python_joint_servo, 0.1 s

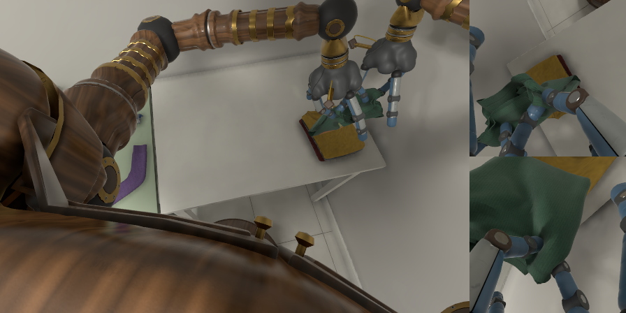R joints 35 93 -99 90 96 -99 122, 682 -215 308, -23 -22 -95, 40 -91 11, 3, tips 0 -21 177, 115 0 177, 5 1 177, -126 0 173. L joints 26 70 -81 110 80 -83 40, 572 -110 308, -6 -38 -92, -76 62 -20, 0, tips 0 2 177, 116 0 177, -1 -18 175, -115 0 177. Torso joints 451. Base. Camera 95 22 872, 38 15 -91, 37 -93 0
right.servo_j([0.609, 1.616, -1.727, 1.572, 1.676, -1.727, 2.136])
right.gripper.move(0.003)
right.move_thumb(0.000, -0.021, 0.177)
right.move_index(0.115, 0.000, 0.177)
right.move_middle(0.005, 0.001, 0.177)
right.move_ring(-0.126, 0.000, 0.173)
left.servo_j([0.449, 1.222, -1.422, 1.921, 1.402, -1.450, 0.702])
left.gripper.move(0.000)
left.move_thumb(0.000, 0.002, 0.177)
left.move_index(0.116, 0.000, 0.177)
left.move_middle(-0.001, -0.018, 0.175)
left.move_ring(-0.115, 0.000, 0.177)
torso.move(0.451)
base.move(0.000, 0.000, 0.000)

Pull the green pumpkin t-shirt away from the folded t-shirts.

right.servo_j([0.663, 1.638, -1.741, 1.587, 1.691, -1.717, 2.150])
right.gripper.move(0.000)
right.move_thumb(0.000, -0.001, 0.165)
right.move_index(0.116, 0.000, 0.177)
right.move_middle(0.000, -0.029, 0.153)
right.move_ring(-0.129, 0.000, 0.171)
left.servo_j([0.391, 1.230, -1.408, 1.874, 1.406, -1.436, 0.663])
left.move_thumb(0.000, -0.019, 0.161)
left.move_middle(0.000, 0.011, 0.157)
torso.move(0.444)
